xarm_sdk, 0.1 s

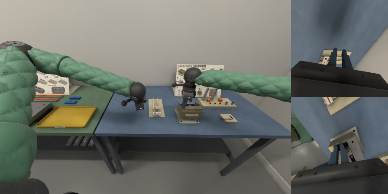R 678 -113 128, 0 0 -100, 100 -3 0, 8. L 627 174 114, 49 11 -87, 79 38 49, 15. Base. Camera 148 20 545, 79 19 -58, 23 -97 0
right.set_servo_cartesian([678.1, -112.6, 127.6, 179.8, 0.1, 88.5])
right.set_gripper_position(65)
left.set_servo_cartesian([627.3, 174.1, 114.4, 150.4, 5.5, 112.5])
left.set_gripper_position(120)
base.move(0.0, 0.0, 0.0)

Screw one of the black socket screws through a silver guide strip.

right.set_servo_cartesian([678.4, -112.4, 127.3, 179.9, 0.1, 88.0])
right.set_gripper_position(0)
left.set_servo_cartesian([627.3, 174.3, 114.1, 150.4, 5.5, 112.5])
